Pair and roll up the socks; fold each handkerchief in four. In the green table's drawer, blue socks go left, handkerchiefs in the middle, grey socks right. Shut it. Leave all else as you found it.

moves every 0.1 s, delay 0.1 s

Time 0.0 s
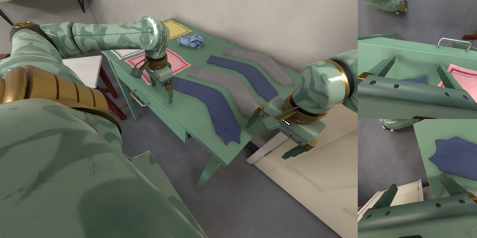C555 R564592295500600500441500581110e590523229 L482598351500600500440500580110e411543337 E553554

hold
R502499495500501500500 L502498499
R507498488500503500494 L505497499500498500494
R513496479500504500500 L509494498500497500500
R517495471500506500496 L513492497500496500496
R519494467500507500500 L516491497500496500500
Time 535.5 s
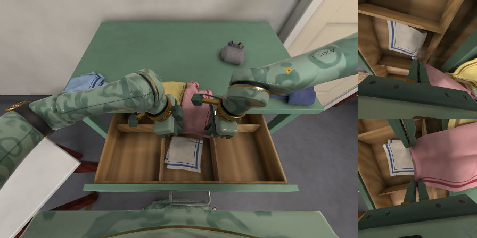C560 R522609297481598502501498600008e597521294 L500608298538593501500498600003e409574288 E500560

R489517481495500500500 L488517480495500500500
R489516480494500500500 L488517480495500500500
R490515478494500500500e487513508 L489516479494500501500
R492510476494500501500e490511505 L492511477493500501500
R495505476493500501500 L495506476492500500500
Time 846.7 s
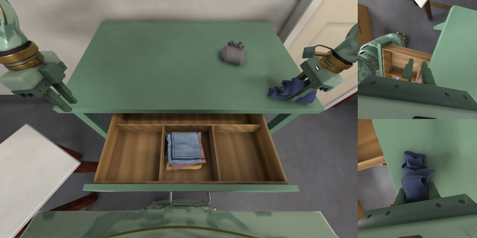C560 R604600334476597500504500600041e628527265 L423579305507599486501514599021e369533261 E500560

R500500500
R500500499500500500497
R500499499
R500499500500500500497
R500500500
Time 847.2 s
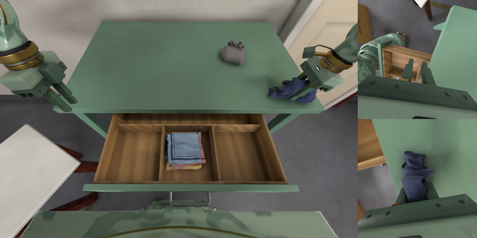C560 R604600335476597500504501600033e628527265 L423579305507599486501514599021e369533261 E500560

hold
hold
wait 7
R500500499500500500497
R500500499500500500508
R500499500500500500497
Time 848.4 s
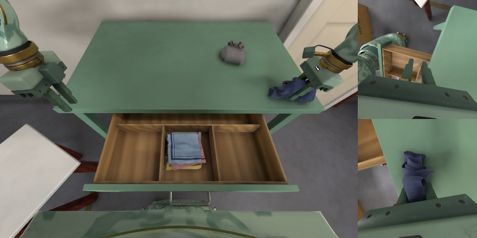C560 R604600334476597500504501600031e628527265 L423579305507599486501514599021e369533261 E500560

hold
R500500500500500500497
hold
R500500499501500500497
hold
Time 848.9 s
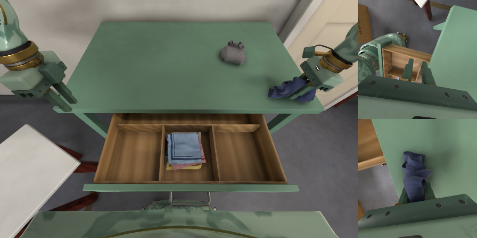C560 R604600335476597500504501600024e628527265 L423579305507599486501514599021e369533261 E500560

hold
hold
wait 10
R499492500500500501500
R499483500
R497475500500500502500
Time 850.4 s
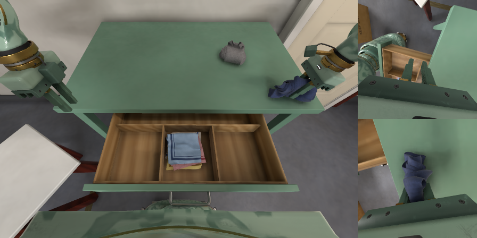C560 R604597334475597501504500600024e628526264 L423579305507599486501514599021e369533261 E500560

R493471499500500503497
R485470498500500503496
R478472497500500503500
R473477496
R469481495500500502500
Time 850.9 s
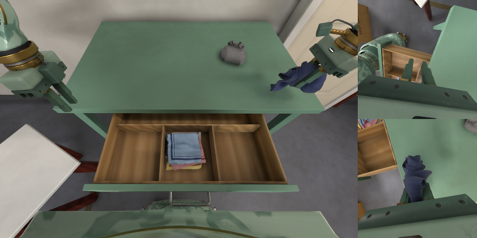C560 R595582334471596501504500600021e628522263 L423579305507599486501514599021e369533261 E500560

R468488494
R470493494
R470495494e495493508
R468495494499499501500
R467496494
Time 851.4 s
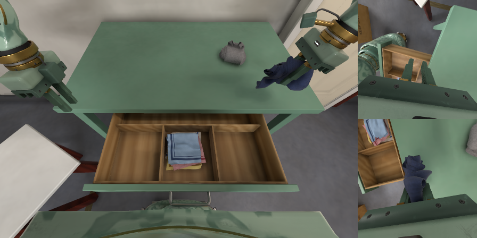C560 R578578331469595500503501600021e626519265 L423579305507599486501514599021e369533261 E500560

R466497494499500500500
R466498493499500500500
R466498493499499501500
R471498494
R479499496
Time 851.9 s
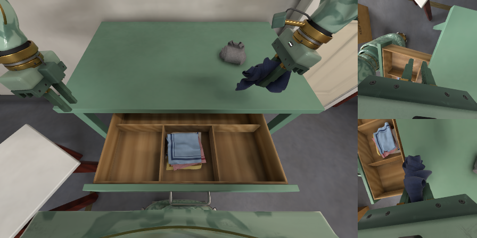C560 R560577328469595498502503600021e622517272 L423579305507599486501514599021e369533261 E500560

R488499497
hold
hold
hold
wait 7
B500501500
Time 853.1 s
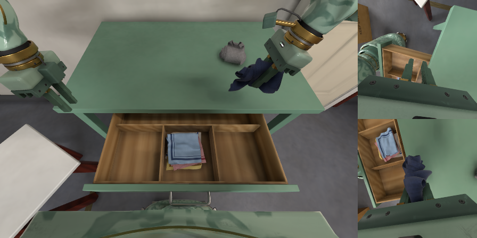C560 R557577327469595498502503600021e621517273 L423579305507599486501514599021e369533261 E500560

B500502500
B500504500
B500506500
B500507500
B500507500
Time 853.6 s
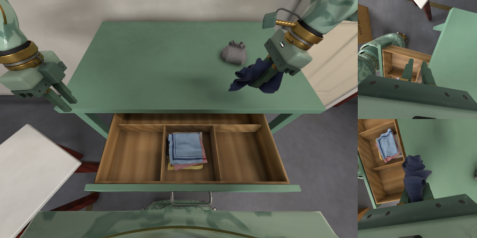C560 R557577327469595498502503600021e621517273 L423579305507599486501514599021e369533261 E500560

B500508500
B500509500
B500510500
B500511500
B500511500
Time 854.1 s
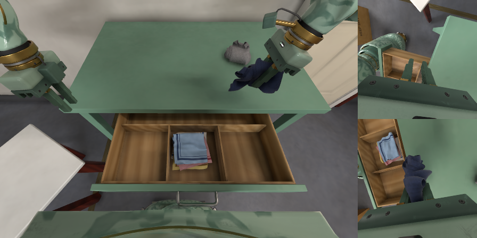C560 R557577327469595498502503600021e620517273 L423579305507599486501514599021e368533261 E500560

B500510500
B500510500
B500510500
B500509500
B500508500
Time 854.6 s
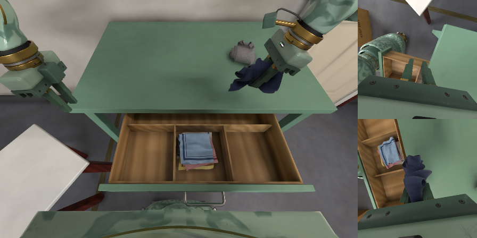C560 R557577327469595498502503600021e621517273 L423579305507599486501514599021e369533261 E500560

B500508500
B500507500
B500505500
B500504500
hold
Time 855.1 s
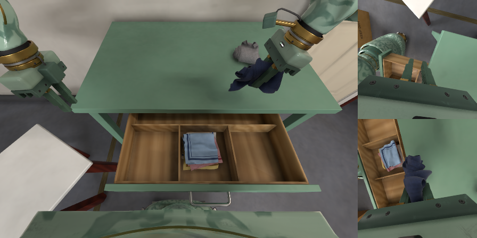C560 R557577327469595498502503600021e621517273 L423579305507599486501514599021e369533261 E500560

hold
hold
hold
R493499496
R485499493
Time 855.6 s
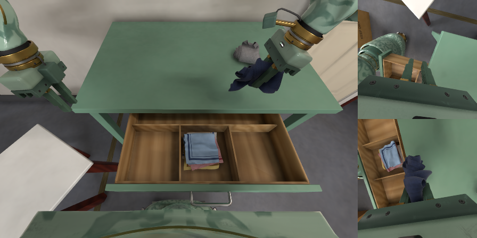C560 R557577327469595498502503600021e621517273 L423579305507599486501514599021e369533261 E500560

R476500489499500500500
R470500486
R468500485499499500500
R468500484
R469501484
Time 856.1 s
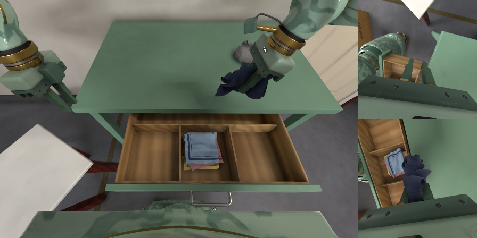C560 R544577321469595496502504600021e617516277 L423579305507599486501514599021e369533261 E500560

R469501484499500501500
R468501484e483495514
R469501484499500500500
R470501484499499500500
R470501484
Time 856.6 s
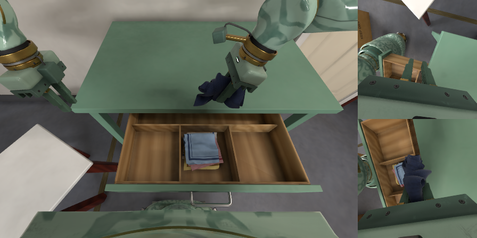C560 R525578312470595494501506600021e606514286 L423579305507599486501514599021e369532261 E500560

R469502483
R469504483
R469505482
R468506481
R467508480
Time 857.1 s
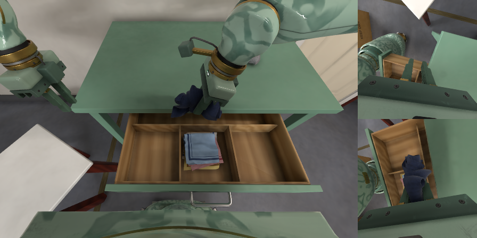C560 R510580304470595494501507600021e596513293 L423579305507599486501514599021e369532261 E500560

R467510480
R468511480e468501512
R470511481500500501500
R472513483
R475515484
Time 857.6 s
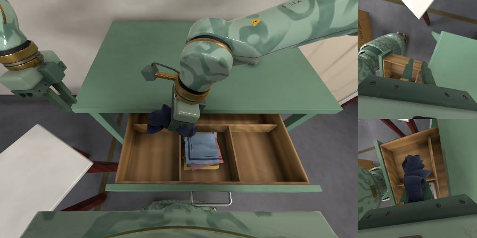C560 R491587293469595494501507600021e576516301 L423579305507599486501514599021e369533262 E500560

R478516487
R482517488
R486522491501500500500
R489527493502500501500
R493525495503500501500
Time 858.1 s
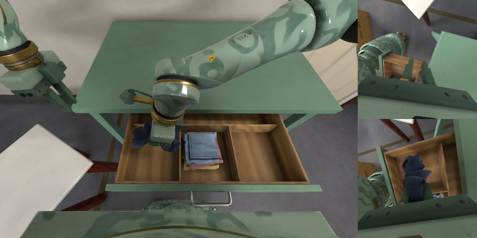C560 R480598287469595495501506600021e563523304 L423579305507599486501514599021e369533261 E500560

R496519497
R498511498
hold
hold
hold
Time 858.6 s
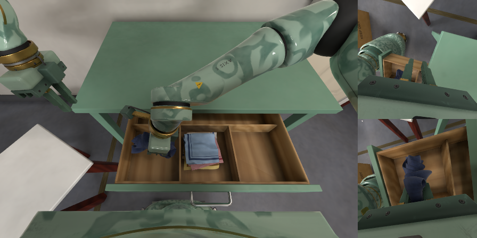C560 R479605286469595497501504600021e561526305 L423579305507599486501514599021e369533261 E500560

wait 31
R500504499
R500510499501500499500
R500516499502500499500
R500519499
R501521499502500500500e493510500
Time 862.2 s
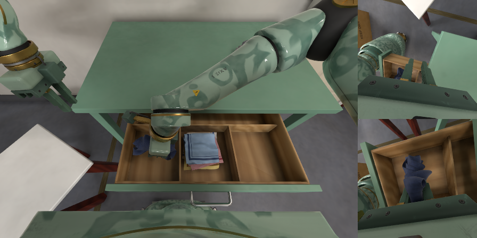C560 R478612286470595498501502600021e559530305 L423579305507599486501514599021e369533261 E500560

R501522498502500499500
R500522498
R499522499501500498500
R498522500
R497521500500500498500
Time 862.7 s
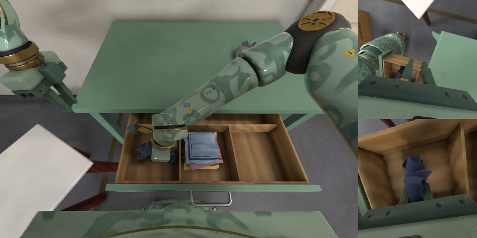C560 R478624285472596500501500600021e554537305 L423579306507599486501514599021e369533261 E500560

R497517499
R498511500500500499500
R499506500
hold
R500499500501500500500
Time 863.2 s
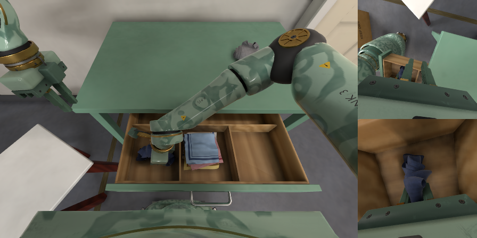C560 R477630285474597500501501600021e551541304 L423579306507599486501514599021e369533261 E500560

hold
hold
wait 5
R500500499500500500521
hold
hold
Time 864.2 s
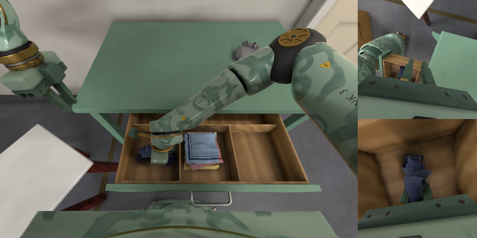C560 R477630285474597500501500600024e551541304 L423579306507599486501514599021e369533261 E500560

hold
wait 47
R497499500
R493499500
R490500500
R488500500
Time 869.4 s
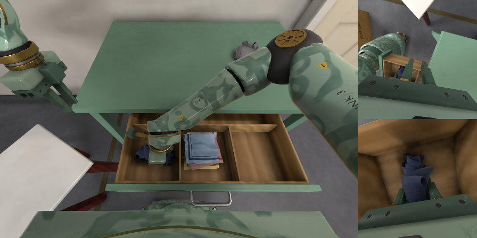C560 R474630286474597500501500600043e549541304 L423579306507599486501514599021e369533261 E500560

R487500499
R487499499
R487499500
R488499500
R489500500
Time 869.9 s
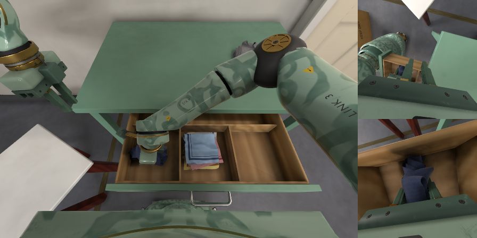C560 R467630286474597500501500600043e543543303 L423579306507599486501514599021e369533261 E500560

R491500500
R492499500
R493499500
hold
hold
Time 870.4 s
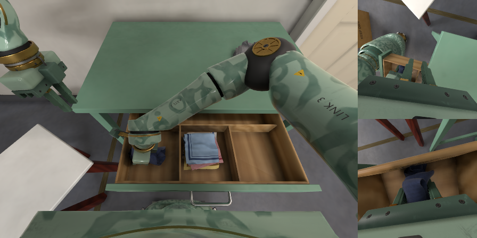C560 R464630286474597500501500600043e540543302 L423579306507599486501514599021e369533261 E500560

hold
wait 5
R497500499
R495500499500500500516
hold
R499499500
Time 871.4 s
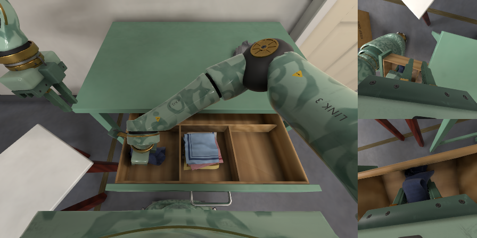C560 R462630286474597500501500600059e539544302 L423579306507599486501514599021e369533261 E500560

hold
R500499500500500500518
hold
R501500500500500500518
R502499499
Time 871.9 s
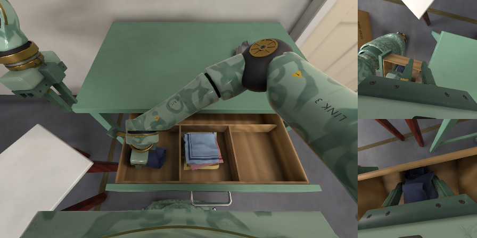C560 R462630286474597500501500600077e539544302 L423579306507599486501514599021e369533261 E500560

R503498499500500500512
R503497500
R503495500
R503491500
R503486500
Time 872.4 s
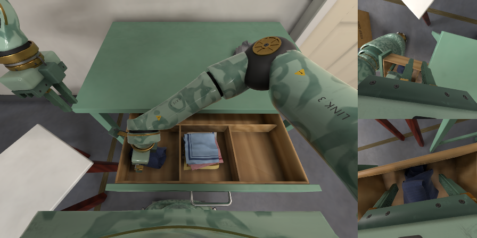C560 R464628286474597500501500600107e541542302 L423579306507599486501514599021e369533261 E500560

R505479500499500500500
R507474500
R509472500499500500500
R510473501498500500500e512478502
R510473501e514479502
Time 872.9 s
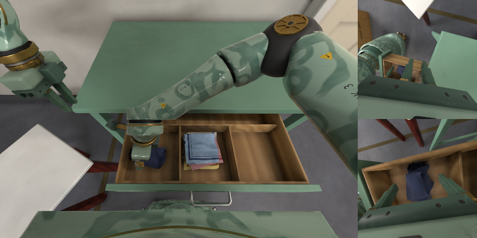C560 R467616286474597498501502600107e547532304 L423579306507599486501514599021e369533261 E500560

R512473501498500500500
R513473502497500499500
R514474502497500499500
R511480501
R509486501499500500500
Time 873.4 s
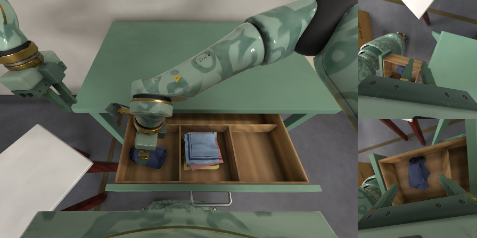C560 R474602287474596494501506600107e556524304 L423579305507599486501514599021e369533261 E500560

R505493500
R502497500
R500499500
hold
hold
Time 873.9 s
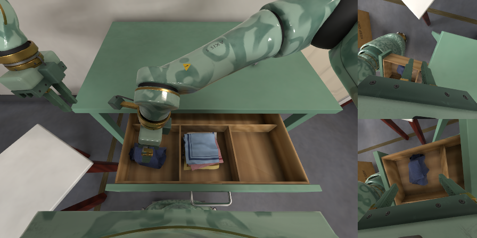C560 R476599287474596494501507600107e557522304 L423579305507599486501514599021e369533261 E500560

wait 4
R507493503500500499500
R516485507501500498500
R525477511502501498500
R531471515503501497497
R534471518503501496500
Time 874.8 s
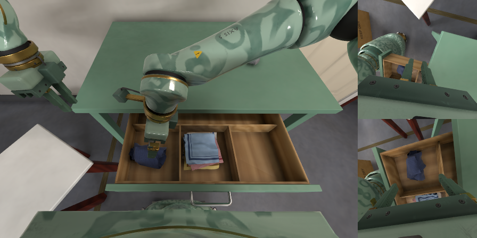C560 R483592291476597496502505600104e567515302 L423579305507599486501514599021e369533261 E500560

R534474520502501496500
R533480521502501496500
R533486521503502496500
R533492522504502496500
R533496524504501496500
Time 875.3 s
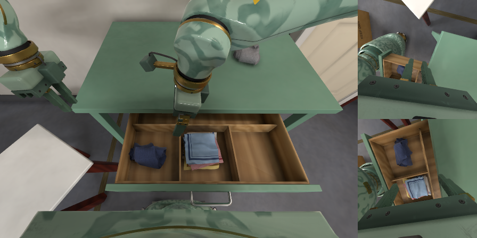C560 R501581302482598502505499600104e583507296 L423579305507599486501514599021e369533261 E500560

R533497526504501497500
R532497527505502497500
R533498527505502497500
R533498528505502497500
R532498529505502497500
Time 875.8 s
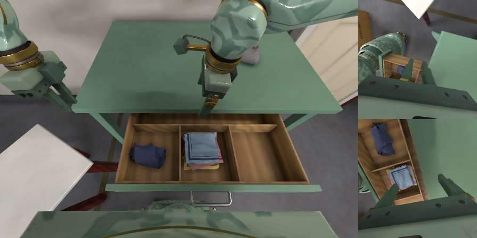C560 R519579316487599510507491599104e595506291 L423579305507599486501514599021e369533261 E500560

R532498530505501497500
R531498531505501497500
R532498533505502497500
R531498533505502497500e508499494
R532498534505502497500e505499496
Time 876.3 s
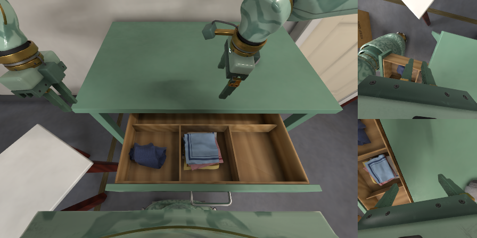C560 R537578333492598519509482598104e602507287 L423579305507599486501514599021e369533261 E500560

R532498535505502497500
R531498536505501497497
R531500537505501497500
R531500538505502497500
R530499539505502497500
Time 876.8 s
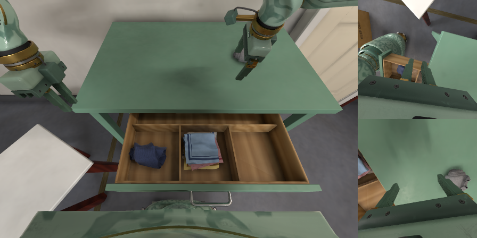C560 R554578353498596527511474596101e603509287 L423579305507599486501514599021e369533261 E500560

R530498540506502497500
R530499541506501497500
R530499541505501497500
R524499535504502498500
R516499525504501498500
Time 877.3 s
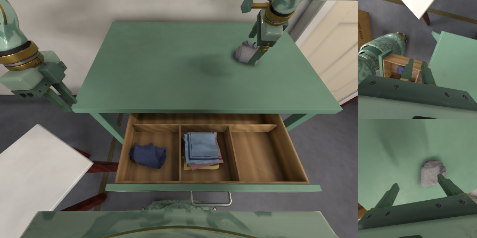C560 R569578373503594534511466593101e600513290 L423579305507599486501514599021e369533261 E500560

R508499513
R502499504
hold
hold
hold
hold
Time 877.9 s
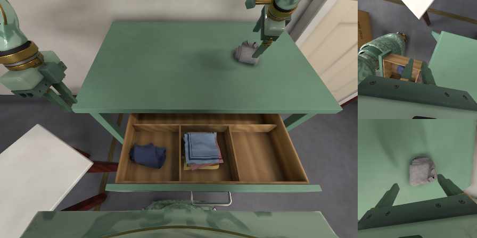C560 R574577379505593537512462592101e598515292 L423579305507599486501514599021e369533261 E500560

R499499500
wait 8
R501499499
R504499497500501500500 B500500502
R507499495 B501500506
R511499494500502500500 B501500509
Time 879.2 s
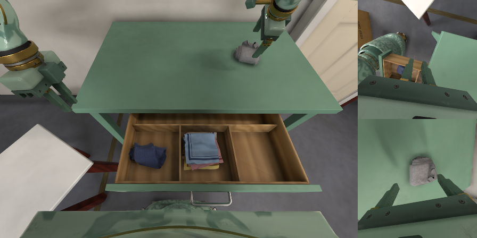C560 R575577379505593537513463592101e599515292 L423579305507599486501514599021e369533261 E500560

R514499493500503500500 B501500511
R518499490500503500500 B502500514
R520499488500503500500 B502500516
R523500487500503500500 B502501518
R525499485500504500500 B502501520
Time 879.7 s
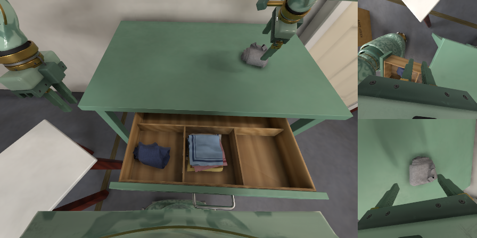C560 R584577374507593537517462591101e606514287 L423579305507599486501514599021e368533260 E500560

R526499484500505500500 B502500521
R527500483499505500500 B503500522
R528500482500504500500 B503500523
R526500481500504500500e518498481 B502500523
R525498481500505500500e514497480 B502501523
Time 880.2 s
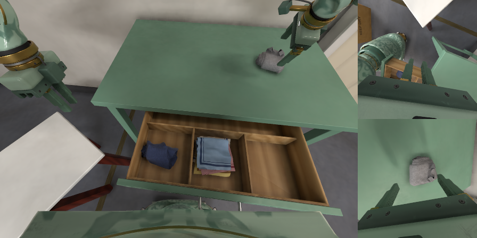C560 R597578366510593536524462590101e615515278 L423579305507599486501514599021e369533261 E500560

R525499481500505500500 B503501522
R524501482499504500500 B503500521
R522500483499504500500 B502500519
R520498484500503500500 B502500518
R516498486500503500500 B502500516
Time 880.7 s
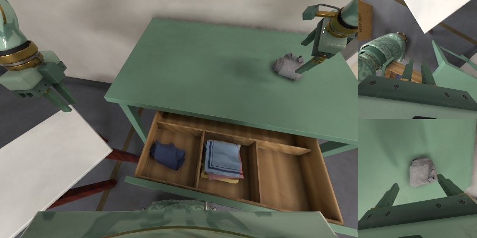C560 R611577356513593535532462587101e624515267 L423579305507599486501514599021e368533261 E500560

R513500489500503500500 B501500513
R512501490 B501500510
R508499492500501500500 B501500508
R504499496 B501500505
R502500498
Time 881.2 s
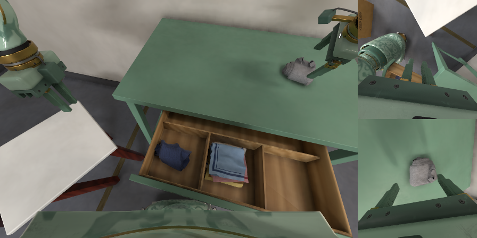C560 R617577351514593535535462586101e628516262 L423579305507599486501514599021e369533261 E500560

hold
hold
hold
hold
R503501503498502501500
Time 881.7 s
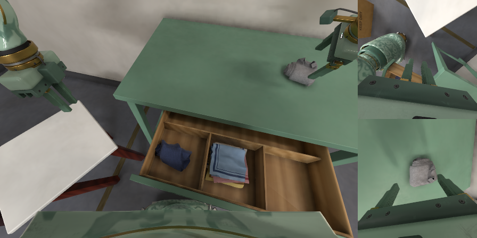C560 R618577350514593535535462586101e628516261 L423579305507599486501514599021e369533261 E500560

R506502508496504502505
R509503513493505503500e489503523
R511504516491507504506e483507528
R512506518490508505500e478507532
R511505518491507504500
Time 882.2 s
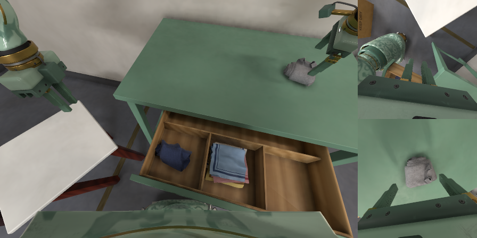C560 R622580358510597520546477586109e620518274 L423579305507599486501514599021e369533261 E500560

R509504514493506503500
R506502510495505502500
hold
R501499501
hold
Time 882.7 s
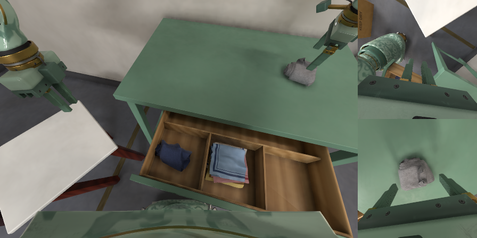C560 R625581362507599512552486584109e612521284 L423579305507599486501514599021e369533261 E500560

R501499500500500500500
hold
hold
hold
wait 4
R498502499501499500500
